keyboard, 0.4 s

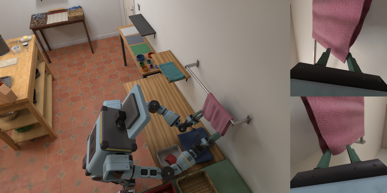R 488 1219 729, 72 -64 25, -61 -77 -20, 50. L 413 1228 943, 72 -65 26, 61 76 22, 51. Base. Camera 2349, -3 73 68, 100 4 0

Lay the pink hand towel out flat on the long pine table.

R> d3 f5 w1 x14 L> d2 f3 x17
